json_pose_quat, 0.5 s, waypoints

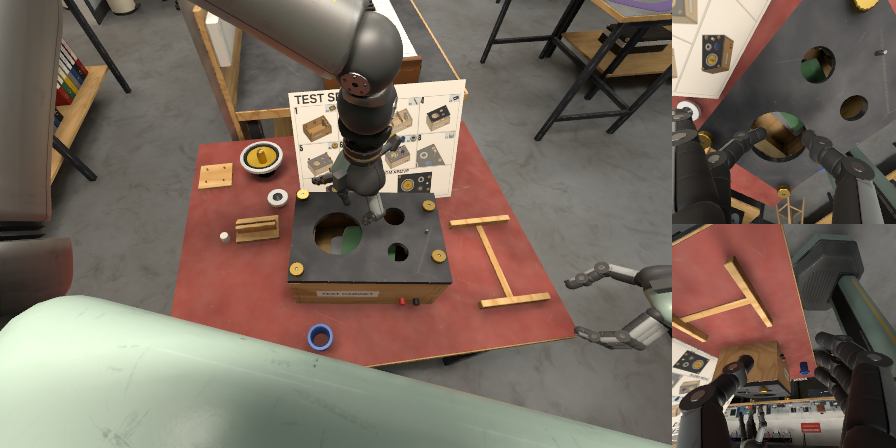R 363 -371 963, -6 57 -82, -99 -11 0, 70, tips 0 -45 145, 23 44 147, 0 43 147, -23 43 147. L 453 52 1002, 0 0 -100, -61 -79 0, 39, tips 0 29 145, 23 -101 131, 0 -28 147, -23 -101 131. Base. Camera 121 14 1473, 52 12 -85, 23 -97 0
{"right": {"position": [0.363, -0.371, 0.963], "rotation": [0.201, -0.712, 0.635, 0.222], "gripper": 0.070, "thumb": [0.000, -0.045, 0.145], "index": [0.023, 0.044, 0.147], "middle": [0.000, 0.043, 0.147], "ring": [-0.023, 0.043, 0.147]}, "left": {"position": [0.453, 0.052, 1.002], "rotation": [0.001, -0.947, 0.321, 0.001], "gripper": 0.039, "thumb": [0.000, 0.029, 0.145], "index": [0.023, -0.101, 0.131], "middle": [0.000, -0.028, 0.147], "ring": [-0.023, -0.101, 0.131]}, "base": [0.000, 0.000, 0.000]}

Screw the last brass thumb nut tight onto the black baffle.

{"right": {"gripper": 0.071, "index": [0.023, 0.043, 0.147], "ring": [-0.023, 0.044, 0.147]}, "left": {"position": [0.480, 0.143, 0.999], "rotation": [0.002, -0.999, 0.043, 0.001], "index": [0.023, -0.103, 0.129], "middle": [0.000, -0.028, 0.146], "ring": [-0.023, -0.103, 0.129]}}
